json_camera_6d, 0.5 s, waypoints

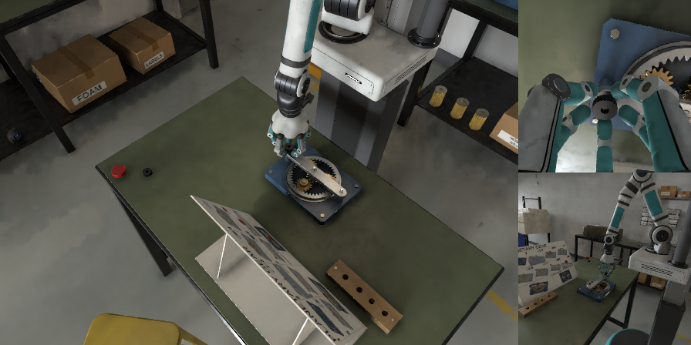R 88 -76 1165, 3 59 81, -1 81 -59, 34, tips 0 -25 147, 24 -8 147, 14 20 146, -15 20 146, -24 -8 147. Base. Camera 1839, -3 -59 -81
{"arm": {"position": [0.088, -0.076, 1.165], "rotation": [0.999, -0.010, -0.031, -0.010, 0.810, -0.587], "gripper": 0.034, "thumb": [0.000, -0.025, 0.147], "index": [0.024, -0.008, 0.147], "middle": [0.014, 0.020, 0.146], "ring": [-0.015, 0.020, 0.146], "little": [-0.024, -0.008, 0.147]}, "base": [0.000, 0.000, 0.000]}

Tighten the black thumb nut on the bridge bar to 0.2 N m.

{"arm": {"position": [0.088, -0.077, 1.166], "rotation": [0.504, -0.708, 0.495, 0.863, 0.394, -0.316], "gripper": 0.034, "thumb": [0.000, -0.025, 0.147], "index": [0.023, -0.007, 0.146], "middle": [0.014, 0.020, 0.146], "ring": [-0.015, 0.020, 0.146], "little": [-0.024, -0.007, 0.147]}, "base": [0.000, 0.000, 0.000]}
